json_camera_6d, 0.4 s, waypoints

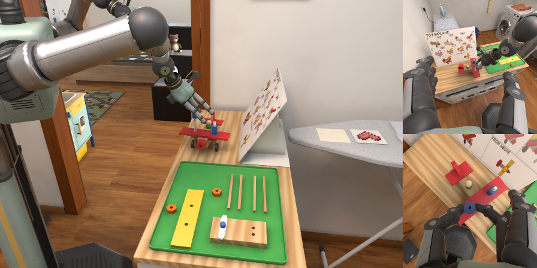R -28 -92 1211, 44 60 67, 64 33 -70, 16, tips 0 -18 144, 23 78 145, 0 16 146, -23 77 145. L -211 -402 1214, 79 60 -13, -47 47 -75, 126, tips 0 76 145, 23 -74 147, 0 -74 147, -23 -74 147. Base. Camera 659, -1 -88 -47
{"right": {"position": [-0.028, -0.092, 1.211], "rotation": [0.637, -0.734, 0.236, 0.635, 0.326, -0.700], "gripper": 0.016, "thumb": [0.000, -0.018, 0.144], "index": [0.023, 0.078, 0.145], "middle": [0.000, 0.016, 0.146], "ring": [-0.023, 0.077, 0.145]}, "left": {"position": [-0.211, -0.402, 1.214], "rotation": [0.387, -0.651, -0.653, -0.471, 0.469, -0.747], "gripper": 0.126, "thumb": [0.000, 0.076, 0.145], "index": [0.023, -0.074, 0.147], "middle": [0.000, -0.074, 0.147], "ring": [-0.023, -0.074, 0.147]}, "base": [0.000, 0.000, 0.000]}

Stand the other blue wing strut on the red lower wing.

{"right": {"position": [-0.028, -0.089, 1.212], "rotation": [0.639, -0.731, 0.240, 0.642, 0.334, -0.691], "gripper": 0.000, "thumb": [0.000, -0.012, 0.142], "index": [0.023, 0.078, 0.145], "middle": [0.000, 0.007, 0.142], "ring": [-0.023, 0.077, 0.145]}, "left": {"position": [-0.211, -0.402, 1.214], "rotation": [0.387, -0.650, -0.654, -0.472, 0.470, -0.746], "gripper": 0.126, "thumb": [0.000, 0.076, 0.145], "index": [0.023, -0.074, 0.147], "middle": [0.000, -0.074, 0.147], "ring": [-0.023, -0.074, 0.147]}, "base": [0.000, 0.000, 0.000]}
